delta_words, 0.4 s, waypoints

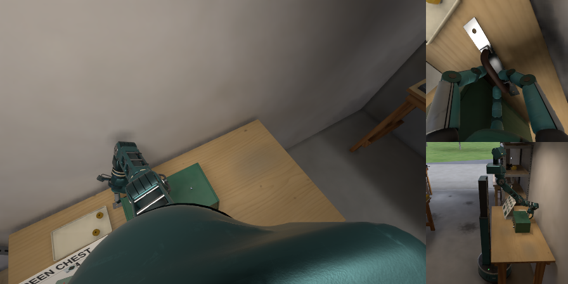R -342 832 267, 6 99 -12, 60 6 80, 32, tips 0 -30 152, 11 6 152, -26 15 152. Base. Head -26 57. Camera 876, 0 84 54, 100 0 0

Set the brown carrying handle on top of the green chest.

R close 15t500500501i485491493m499501500
